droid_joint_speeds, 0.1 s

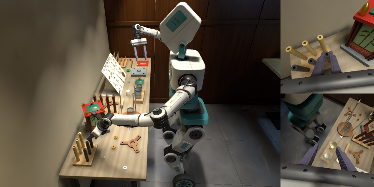R joints 119 70 -93 99 -45 104 -69, 359 -279 368, -17 47 -87, 94 35 0, 66. L joints 82 56 -97 75 -94 36 5, 677 367 113, 62 -17 -77, -27 -96 0, 18. Torso joints 340. Base. Camera 278 1254 1060, 6 -83 -56, -100 -5 -3

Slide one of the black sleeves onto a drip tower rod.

[0.02, -0.03, 0.01, -0.03, 0.02, 0.03, 0.01, 0.49, 0.35, 0.08, -0.10, 0.07, 0.32, 0.22, -0.28, 0.93, -0.014, 0.000, 0.000, 0.00]
